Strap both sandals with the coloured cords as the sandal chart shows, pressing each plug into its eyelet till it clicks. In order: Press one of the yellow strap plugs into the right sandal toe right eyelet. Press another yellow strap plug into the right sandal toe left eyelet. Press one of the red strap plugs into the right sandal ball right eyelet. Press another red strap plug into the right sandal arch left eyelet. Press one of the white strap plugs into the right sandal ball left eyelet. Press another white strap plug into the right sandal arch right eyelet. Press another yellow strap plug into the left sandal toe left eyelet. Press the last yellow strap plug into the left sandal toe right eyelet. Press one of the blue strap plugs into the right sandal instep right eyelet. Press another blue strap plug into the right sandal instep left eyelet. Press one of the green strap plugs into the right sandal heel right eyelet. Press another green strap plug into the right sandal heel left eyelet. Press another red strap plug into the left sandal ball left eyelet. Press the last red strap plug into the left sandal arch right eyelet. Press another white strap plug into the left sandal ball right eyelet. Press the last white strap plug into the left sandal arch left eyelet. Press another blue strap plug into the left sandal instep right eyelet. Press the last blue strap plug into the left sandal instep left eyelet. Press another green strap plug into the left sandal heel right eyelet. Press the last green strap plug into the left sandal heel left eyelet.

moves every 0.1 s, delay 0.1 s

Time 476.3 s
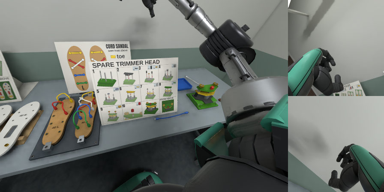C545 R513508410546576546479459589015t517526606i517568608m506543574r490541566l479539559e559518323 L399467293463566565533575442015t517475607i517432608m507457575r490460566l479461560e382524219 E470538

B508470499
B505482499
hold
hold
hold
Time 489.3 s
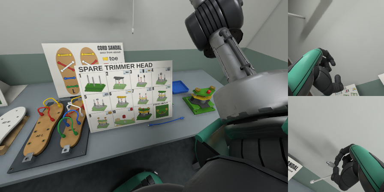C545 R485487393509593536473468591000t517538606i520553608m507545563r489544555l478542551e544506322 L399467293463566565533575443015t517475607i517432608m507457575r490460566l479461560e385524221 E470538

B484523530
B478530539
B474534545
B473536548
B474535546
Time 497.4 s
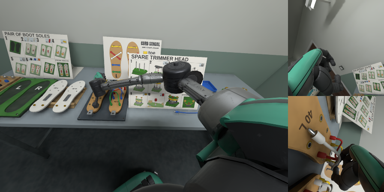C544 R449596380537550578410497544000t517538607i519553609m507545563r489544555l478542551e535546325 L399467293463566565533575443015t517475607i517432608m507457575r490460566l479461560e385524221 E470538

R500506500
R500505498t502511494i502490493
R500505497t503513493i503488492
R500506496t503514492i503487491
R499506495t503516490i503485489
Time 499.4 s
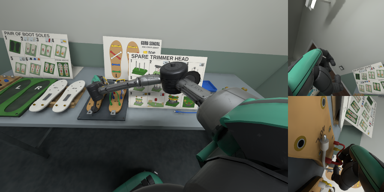C545 R447597376537548580409499542000t517538607i519552608m507545563r489544555l478542551e533546325 L399467293463566565533575443015t517475607i517432608m507457575r490460566l479461560e385524221 E470538

R500491501t503518489i503484489
R500491501t503513492i503488492m500500499
R500494500t502510495i502491495
hold
Ri502491494
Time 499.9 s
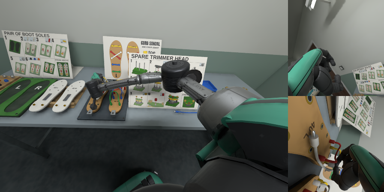C545 R447594376537549579409499542000t517538607i519552608m507545562r489544555l478542551e534545325 L399467293463566565533575443015t517475607i517432608m507457575r490460566l479461560e385524222 E470538

hold
Rm500500501
hold
R501500500
R502503501499501502500
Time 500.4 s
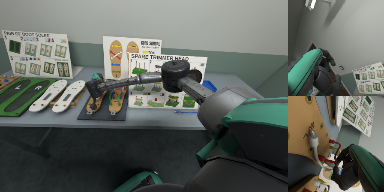C545 R447594376537549579409499542000t517538607i519552609m507545562r489544555l478542551e534545325 L399467293463566565533575443015t517475607i517432608m507457575r490460566l479461560e385524222 E470538

R503506503498502504500
R503507504498502505500
R502506504499502504500
R502506502
R501505500500501501500
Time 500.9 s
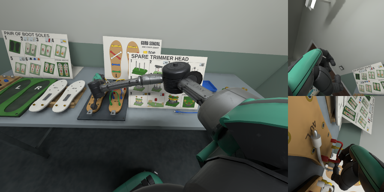C545 R448597378536553577411495545000t517538607i519552609m507545563r489544555l478542551e535547325 L399467293463566565533575443015t517475607i517432608m507457575r490460566l479461560e385524221 E470538

R501504499
R500504498t502512493i502489492
R500505497t503514492i503487491
R500505496t503515491i503485490e499498500
R499505494t503517489i503484488
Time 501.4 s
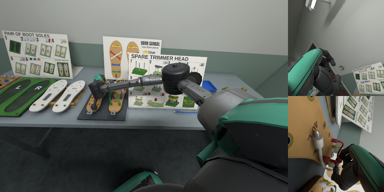C544 R448597378536553577411493546000t517538607i519553609m507545563r489544555l478542551e534548325 L399467293463566565533575443015t517475607i517432608m507457575r490460566l479461560e385524222 E470538

R498505493t503519488i504482487
R497506493i504482486
R497506493
R498505494
Rt504519488
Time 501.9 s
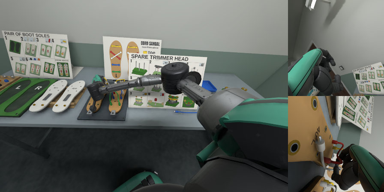C544 R448598375536552577411493546000t517539606i519553608m507545563r489544555l478542551e533547325 L399467293463566565533575443015t517475607i517432608m507457575r490460566l479461560e385524222 E470538

Ri504482487
hold
R499504498
R499506498
R499508498
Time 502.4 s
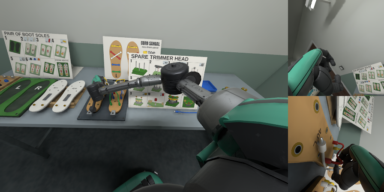C544 R448598375536553577411493546000t517539606i519553608m507545563r489544555l478542551e533547325 L399467293463566565533575443015t517475607i517432608m507457575r490460566l479461560e385524222 E470538

R499510498
R499512497
R499513497
R499514497
hold
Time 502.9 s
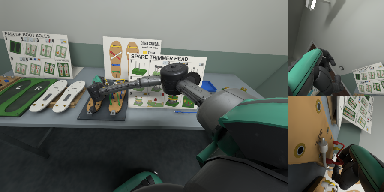C544 R447599375536552577412493546000t516539606i519553608m507545563r489544555l478542551e533548325 L399467293463566565533575443015t517475607i517432608m507457575r490460566l479461560e384524222 E470538

R499514498
hold
hold
R499511496
R498509494
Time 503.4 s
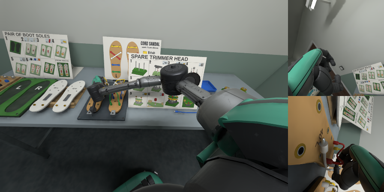C544 R447599376536552577412492546000t516539606i519553608m507545563r489544555l478542551e533548325 L399467293463566565533575443015t517475607i517432608m507457575r490460566l479461560e384524222 E470538

R498509494
R498511493
R498512494
R498514495
R498515495
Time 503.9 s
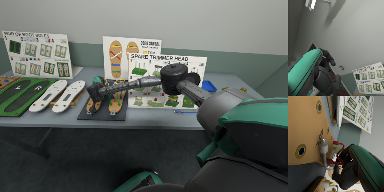C544 R447599375536552577412493546000t516540606i519553608m507545563r489544555l478542551e533548325 L399467293463566565533575443015t517475607i517432608m507457575r490460566l479461560e384524222 E470538

R498516495
hold
hold
R499513496
R499509497
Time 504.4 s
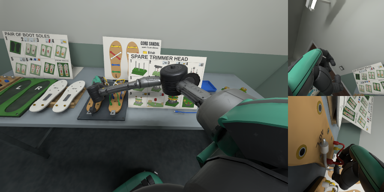C544 R447599375536552577412492546000t516540606i519553609m507545563r489544555l478542551e533549325 L399467293463566565532575443015t517475607i517432608m507457575r490460566l479461560e384524222 E470538

R499506497
R499503498
R500499498
R500496498
R500493499
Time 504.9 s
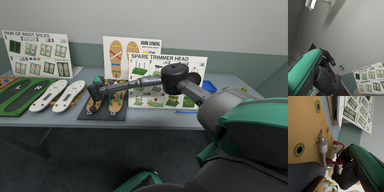C545 R448598375536553577411494546000t517540606i519553609m507545563r489544555l478542551e534548325 L399467293463566565533575443015t517475607i517432608m507457575r490460566l479461560e385524221 E470538

R500491499i504482486
R500489500
R500491500t501514491i503486490e501492501
R500495501t500509494i502490493m500500499l500500499
Rt500508495i502491494
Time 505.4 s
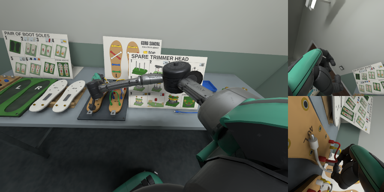C544 R448594375536553577411494546000t518541606i519551608m507545563r489544555l478542551e535546325 L399467293463566565533575443015t517475607i517432608m507457575r490460566l479461560e385524222 E470538

hold
Rl501500501
R501500500m500500501
R501502502
R502505504500500501500
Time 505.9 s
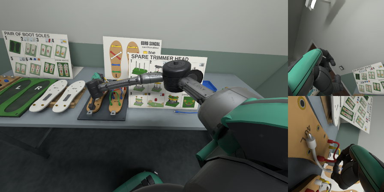C544 R448594375536553577411494546000t518540606i519552608m507545562r489544555l478542551e535545325 L399467293463566565533575443015t517475607i517432608m507457575r490460566l479461560e385524221 E470538

R502507505500501501500r500499500
R503506505
R501505503
R500504501
R500503498
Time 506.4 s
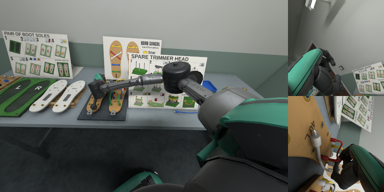C545 R449597377536553577412493547000t518540606i519552608m507545563r490543556l478542551e535547325 L399467293463566565533575443015t517475607i517432608m507457575r490460566l479461560e385524221 E470538

R500503497
R500503497t501510494i503489493
R500504497500500500500t501512493i503487491
R500505496t501514492i503486490
R499505495t502516490i504484488
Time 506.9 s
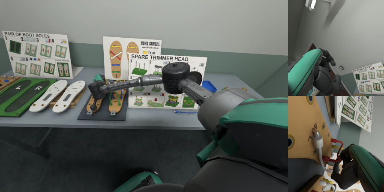C544 R449597377536553577412492546000t518540606i519552608m507545563r490543556l478542551e535547325 L399467293463566565533575443015t517475607i517432608m507457575r490460566l479461560e385524222 E470538

R499506495t502517489i504483487
R499506496t502518488i504482486
hold
R500506498
hold
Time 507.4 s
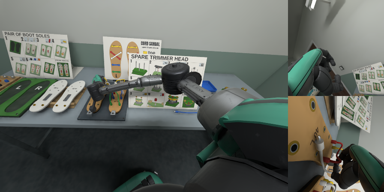C544 R448597375536553577412492546000t518541606i519552608m507545563r490543556l478542551e534548325 L399467293463566565533575443015t517475607i517432608m507457575r490460566l479461560e385524222 E470538

hold
R500502499
R501499499
R500496500
R500492501
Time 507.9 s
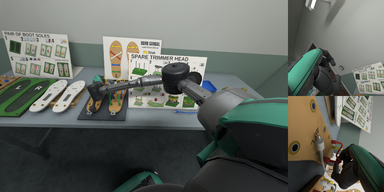C544 R449597375536553577412493546000t518541606i519552608m507545563r490543556l478542551e535547325 L399467293463566565533575443015t517475607i517432608m507457575r490460566l479461560e385524221 E470538

R500490500t501513491i503485489
R501491501t500509495i502489493m500500499r500501499l500500499
Rt500508495i502490494
R500498500
Rl501500500
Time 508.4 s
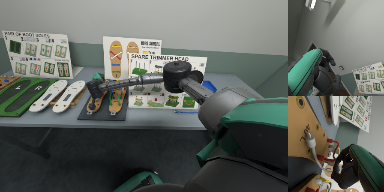C544 R449594375536553577412493546000t518541606i519552609m507545562r490544555l478542550e535546326 L399467293463566565533575443015t517475607i517432608m507457575r490460566l479461560e385524222 E470538

Rm500500501r500500501
R500500501
R501501504l500500501
R501504507
R501506507
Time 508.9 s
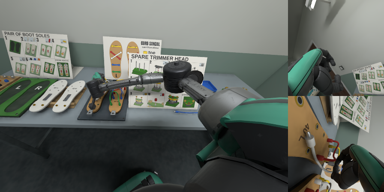C544 R449594376536553577412493547000t518540606i519552609m507545563r490544556l478542551e535546325 L399467293463566565533575443015t517475607i517432608m507457575r490460566l479461560e385524222 E470538

R500507505
R500506503
R500505501
R500503498
R500502496
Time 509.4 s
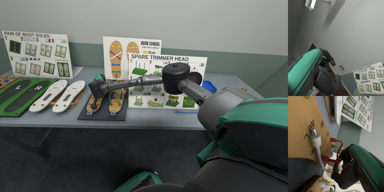C544 R449597378536553577412493546000t518540606i519552609m507545563r490544556l478542551e535547325 L399467293463566565533575443015t517475607i517432608m507457575r490460566l479461560e385524221 E470538

R500501495
R500502495i502489493
R500502495t501511493i503488491
R500502494t501513492i503486490e500497501
R501503494t501515490i503484488
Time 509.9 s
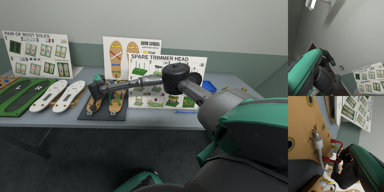C544 R449597376536553577412492546000t519540606i519552609m507545563r490544556l478542551e535548325 L399467293463566565533575443015t517475607i517432608m507457575r490460566l479461560e385524222 E470538

R501503495t502516489i504483487
R500503497t502518488i504482486
R500504500
hold
hold
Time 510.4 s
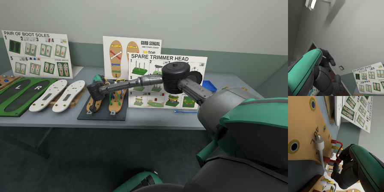C545 R449597375536553577412492547000t518541606i519552609m507545563r490544556l478542551e534547325 L399467293463566565533575443015t517475607i517432608m507457575r490460566l479461560e385524222 E470538

hold
hold
R501503498
R501502497
R500502496
R500502495
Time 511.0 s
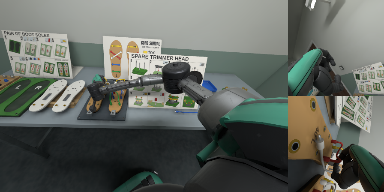C545 R449597374536553577412492547000t518541606i519552609m507545563r490544556l478542551e535547325 L399467293463566565533575443015t517475607i517432608m507457575r490460566l479461560e385524222 E470538

R500502494
R501502495
R501503497
R500504498
R500504498
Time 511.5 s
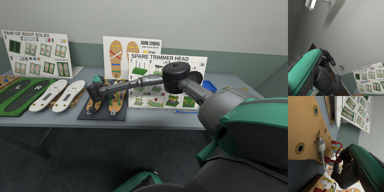C545 R449597373536553577412492547000t518541606i519552609m507545563r490544556l478542551e535547325 L399467293463566565533575443015t517475607i517432608m507457575r490460566l479461560e385524222 E470538

hold
hold
R501504501
R501504502
R501505503
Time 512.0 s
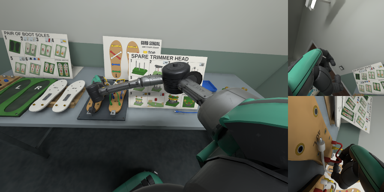C545 R449597373536553577412492546000t518541606i519552609m507545563r490544556l478542551e535547325 L399467293463566565533575443015t517475607i517432608m507457575r490460566l479461560e385524222 E470538

R500505503
R500505503
R500506503
hold
hold
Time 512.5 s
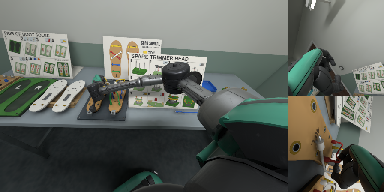C544 R449597375536553577412492547000t518541606i519552609m507545563r490544556l478542551e534547325 L399467293463566565533575443015t517475607i517432608m507457575r490460566l479461560e385524222 E470538

hold
R500503500
R500500500
R501498500
R501496501
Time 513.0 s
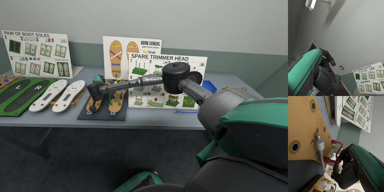C545 R449597374536553577412493546000t518541606i519552609m507545563r490544556l478542551e535547325 L399467293463566565533575443015t517475607i517432608m507457575r490460566l479461560e385524222 E470538

Rt501514491i503485489r500500499
Rt500509494i502489492m500500499l500500499
Rt500508495i502490493
Ri502490494l501500500
hold
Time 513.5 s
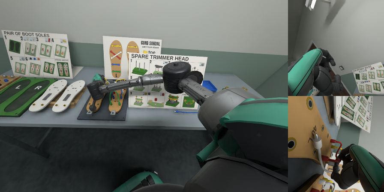C545 R449596375536553577412493546000t519540606i519552609m507545562r490544555l477542550e535547325 L399467293463566565533575443015t517475607i517432608m507457575r490460566l479461560e385524222 E470538

R500500501m500500501
R500500503
R500501503
R500503502
R500504500
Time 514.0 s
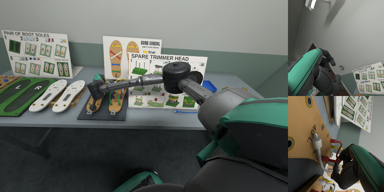C545 R449596376536553577412493546000t518540606i519552609m507545563r490544555l478542550e535547325 L399467293463566565533575443015t517475607i517432608m507457575r490460566l479461560e385524222 E470538

R500503500
R500503499
R500503499
R500503499t500510494i502489493
Rt501512493i503488491
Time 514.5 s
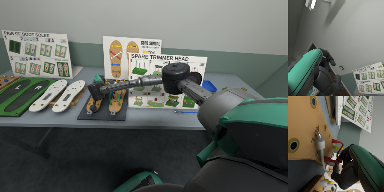C545 R449597376536553577412493546000t518540607i519552609m507545563r490544555l478542550e535548325 L399467293463566565533575443015t517475607i517432608m507457575r490460566l479461560e385524222 E470538

Rt501513492i503486490
Rt501515490i503485488
R500503499t502517488i504483486
R500504499t502518488i504482486
R500506499
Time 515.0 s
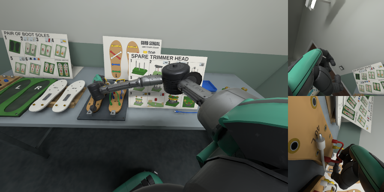C545 R449597376536553577412492547000t518540606i519552608m507545563r490544555l478542550e535548325 L399467293463566565533575443015t517475607i517432608m507457575r490460566l479461560e385524222 E470538

R499507499
R499509498
R499509498
R500511498
R499512498
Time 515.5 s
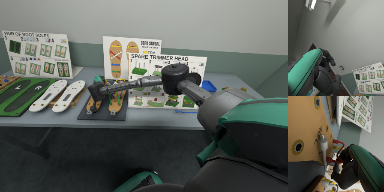C544 R448599376536553577412492547000t518540606i519552608m507545563r490544555l478542550e534549325 L399467293463566565533575443015t517475607i517432608m507457575r490460566l479461560e384524222 E470538

R499512499
hold
hold
hold
R500504500
R501501501e502495501
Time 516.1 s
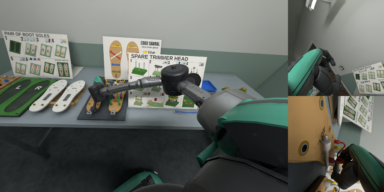C544 R448599376536553577412492547000t518540606i519552608m507545563r490544555l478542550e534549325 L399467293463566565533575443015t517475607i517432608m507457575r490460566l479461560e384524222 E470538

R501500501t501512492i503488491m500500502r500498502l501499502
Rt500501499i501500497m500499504r500496504l501499503
Rt499493500i499509499m500497508r500499506l501497506
Rt499491501i499510500m499499509r500499508l501498507
Rt499490501i499509500
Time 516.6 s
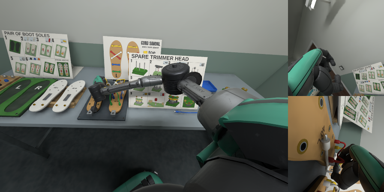C545 R449599376536553577412493546000t518539605i519555607m507544567r490541559l479541554e535548325 L399467293463566565533575443015t517475607i517432608m507457575r490460566l479461560e385524222 E470538

Rt500495500i499505500r500499504l500500503
Rt500499500i500501500m500500502
R500499499t500497500i499503500
R499497498t499495500i499505500
R498494496t499495501
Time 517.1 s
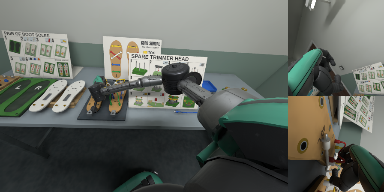C545 R449599376536553577412493546008t518531606i518564608m506543574r490540566l479539559e535548325 L399467293463566565533575443015t517475607i517432608m507457575r490460566l479461560e385524222 E470538

R497489493t500497500
R497483492t500499500
R497476491498500501500
R498472491494501501500
R497475486488502502500
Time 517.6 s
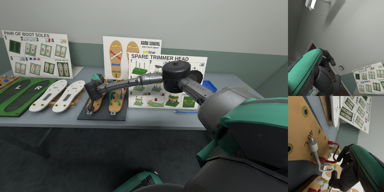C545 R448592372536554576412493546015t517526606i517569607m506543574r490540566l479539559e535545325 L399467293463566565533575443015t517475607i517432608m507457575r490460566l479461560e385524221 E470538

R496483481484502503500
R496490481485502503500
R497495486489502502500e499494500
R498497493
R499499498498500501500
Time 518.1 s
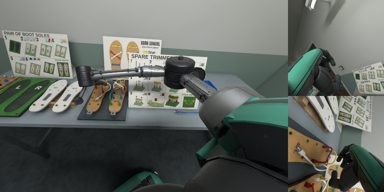C545 R446585364535571561413500550015t517526606i517569607m506543574r490540566l479539559e535541326 L399467293463566565533575443015t517475607i517432608m507457575r490460566l479461560e385524221 E470538

hold
hold
R501501499497500502500
R501503497493501505500
R501505496489501508500
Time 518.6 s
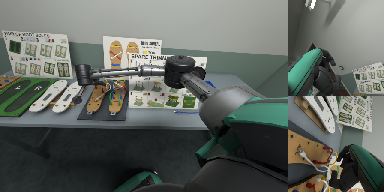C544 R446585363534573559413500550015t517526606i517569607m506543574r490540566l479539559e536541326 L399467293463566565533575443015t517475607i517432608m507457575r490460566l479461560e385524221 E470538

R501506496486501511500
R502507496485501512500
R502508496485501511500
R501507495486500511500
R501507495485500511500
